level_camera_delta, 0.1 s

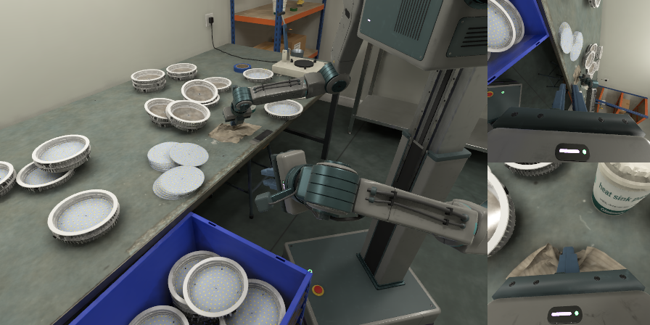R -50 645 1172, -21 81 54, 93 0 36, 0. L 51 409 504, -39 51 77, -20 -86 47, 12. Camera 1412, 0 59 81, 100 1 0

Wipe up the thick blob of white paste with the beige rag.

R499501486500500500500 L500500500500500500500
